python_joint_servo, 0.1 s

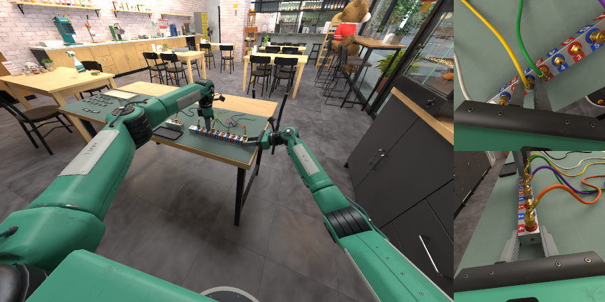R joints 57 4 -36 56 -91 65 -61, 767 90 20, 12 92 -38, 99 -13 0, 35. L joints 92 25 -89 43 -90 92 -38, 802 309 50, -1 0 -100, -83 -56 1, 15. Torso joints 480. Camera 139 23 478, 74 20 -64, 26 -97 0
right.servo_j([0.989, 0.063, -0.633, 0.985, -1.587, 1.126, -1.066])
right.gripper.move(0.035)
left.servo_j([1.601, 0.440, -1.557, 0.748, -1.568, 1.611, -0.663])
left.gripper.move(0.015)
torso.move(0.480)

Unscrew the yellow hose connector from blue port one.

right.servo_j([0.990, 0.061, -0.633, 0.982, -1.585, 1.128, -1.069])
right.gripper.move(0.024)
left.servo_j([1.601, 0.442, -1.555, 0.750, -1.569, 1.608, -0.365])
left.gripper.move(0.009)
